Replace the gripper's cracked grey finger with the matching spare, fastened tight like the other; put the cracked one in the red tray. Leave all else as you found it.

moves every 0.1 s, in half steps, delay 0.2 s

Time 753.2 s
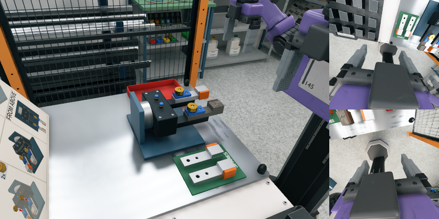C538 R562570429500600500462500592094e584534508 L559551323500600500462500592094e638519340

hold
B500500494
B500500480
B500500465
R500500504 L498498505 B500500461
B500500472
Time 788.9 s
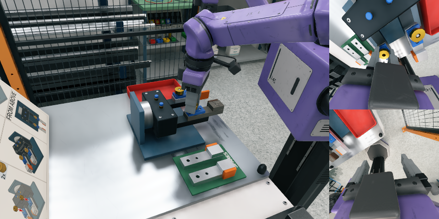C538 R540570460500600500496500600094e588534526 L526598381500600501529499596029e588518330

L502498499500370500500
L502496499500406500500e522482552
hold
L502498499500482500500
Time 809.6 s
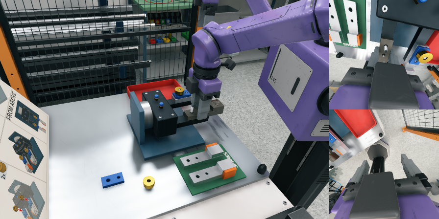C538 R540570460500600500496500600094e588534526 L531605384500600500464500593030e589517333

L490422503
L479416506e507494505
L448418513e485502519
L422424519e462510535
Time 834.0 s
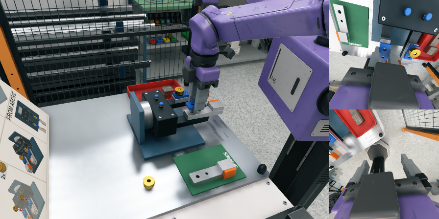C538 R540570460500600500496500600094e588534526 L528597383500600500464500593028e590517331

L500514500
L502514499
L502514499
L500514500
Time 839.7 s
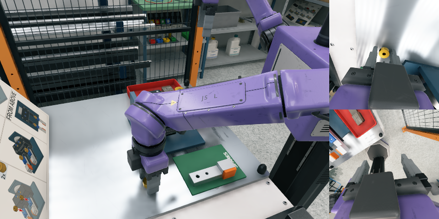C538 R540570460500600500496500600094e588534526 L498624336500600500456500590038e573538316

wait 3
L500500500500500500490
hold
hold
L500490500
L501478502e506496495
L501450502500496500500
L503426505500490500500
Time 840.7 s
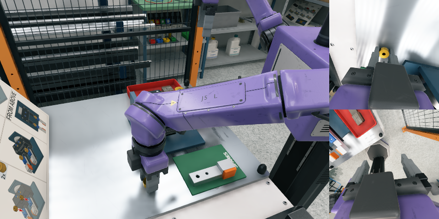C538 R540570460500600500496500600094e588534526 L497624336500600500456500590029e573538316

L507396510500474500500
L512378519500460500500e531450527
L517368529500444500500e536444536
L525374541500436500500
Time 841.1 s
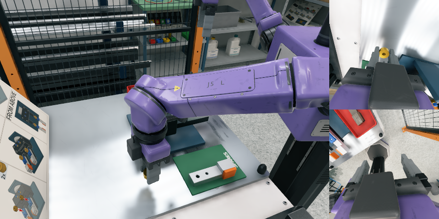C538 R540570460500600500496500600094e588534526 L498613336500600500451500587029e576534317

L540400561502430499500
L553430583502430499500
L567462605501428497500
L575482621499428498500e550444571
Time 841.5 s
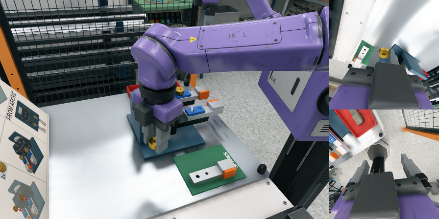C538 R540570460500600500496500600094e588534526 L501593343499600500425499566029e583525323

L581494629499428498500e550450578
L581502629500430500500e551456579
L576510619502434499500
L568520603502442499500
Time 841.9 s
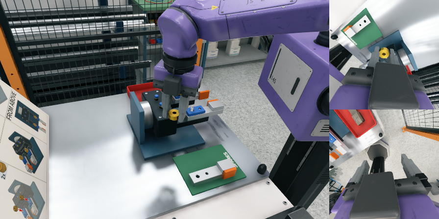C538 R540569460500600500496500600094e588534526 L511588359500600500406500535029e591515335

L548528572502458499500
L529530544502474499500
L512522519
hold
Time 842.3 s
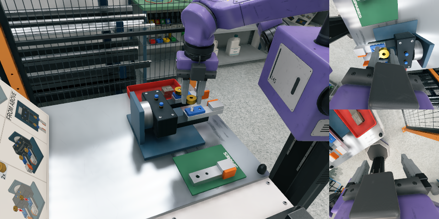C538 R540570460500600500496500600094e588534526 L524590379500600500400500497029e598510348

hold
hold
hold
hold
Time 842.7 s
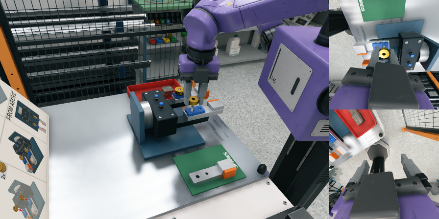C538 R540570460500600500496500600094e588534526 L526593381500600500400500492029e598510350

hold
L500500500500488500500
L501500502500478500500
L501500502500468500500
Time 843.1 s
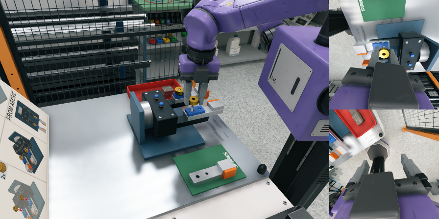C538 R540570460500600500496500600094e588534526 L526593381500600500400500492029e598510350

L501500502500468500500
L500500500500476500500
hold
hold
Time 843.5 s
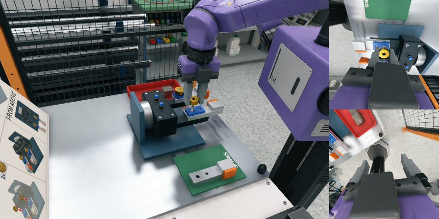C538 R540570460500600500496500600094e588534526 L526593382500600500403500475029e599509352

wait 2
L500502500
L502506499498500501500
L502510499
L502510499
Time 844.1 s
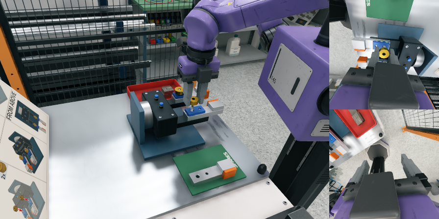C538 R540570460500600500496500600094e588534526 L526593382500600500404500472029e599509353

L500512500
L500512500
L500512500
L500512500
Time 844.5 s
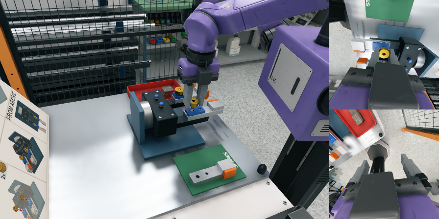C538 R540570460500600500496500600094e588534526 L526595382500600500404500472029e599509354

L500512500e491504496
L500512500
L500512500
L501512502
